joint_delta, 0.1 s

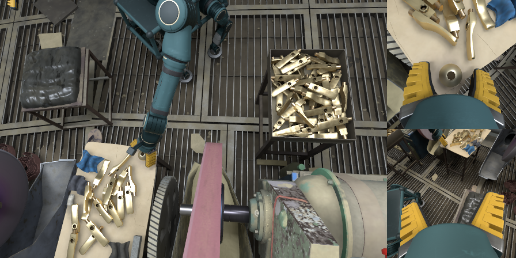R joints 18 57 4 107 62 31 20, 526 -85 738, 14 76 -64, 99 -12 7, 87. L joints 64 104 56 35 122 -20 -47, 594 539 469, 59 -1 -81, -1 -100 0, 68. Torso joints 44. Camera 494 869 1378, -12 -28 -95, -75 65 -10

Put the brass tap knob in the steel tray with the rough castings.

L476535550428516478433499
